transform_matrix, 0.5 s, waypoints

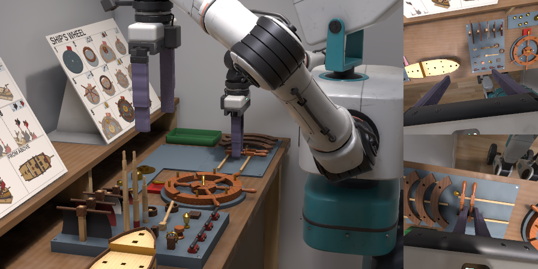R 370 -375 20, 0 -1 -100, 1 100 -1, 19. L 380 290 289, 0 0 -100, 0 -100 0, 128. Base. Camera 1 1392 584, 25 -93 -27, -97 -26 -1
right matrix: -1.000 0.010 -0.001 0.370 0.010 1.000 -0.007 -0.375 0.001 -0.007 -1.000 0.020; gripper: 0.019
left matrix: 1.000 0.001 0.000 0.380 0.001 -1.000 -0.001 0.290 0.000 0.001 -1.000 0.289; gripper: 0.128
base: 0.000 0.000 0.000

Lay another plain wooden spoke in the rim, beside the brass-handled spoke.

right matrix: -1.000 0.011 -0.001 0.370 0.011 1.000 -0.007 -0.375 0.001 -0.007 -1.000 0.020; gripper: 0.000
left matrix: 1.000 0.002 0.000 0.380 0.002 -1.000 -0.001 0.290 0.000 0.001 -1.000 0.289
